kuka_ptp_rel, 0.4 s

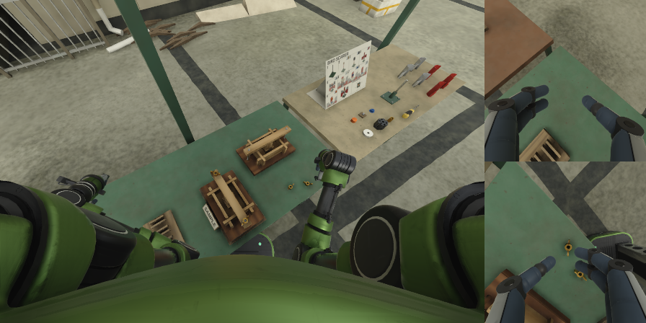R joints 21 -9 123 6 -75 163, 431 -362 135, -3 -10 -99, -99 10 2, 28, tips 0 -23 146, 12 22 146, -12 22 147. L joints 65 -9 137 36 -91 98, 301 559 242, 16 51 -85, 95 -31 0, 50, tips 0 34 145, 12 -33 146, -12 -33 147. Torso joints 708. Base. Head 0 62. Camera 96 1 875, 47 0 -88, 0 -100 0

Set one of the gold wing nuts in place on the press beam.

R: PTP_REL {A1 1.11, A2 -1.63, A3 -6.23, A4 2.89, A5 7.19, A6 -1.18}
R: GRIP(27.8)
L: GRIP(50.0)
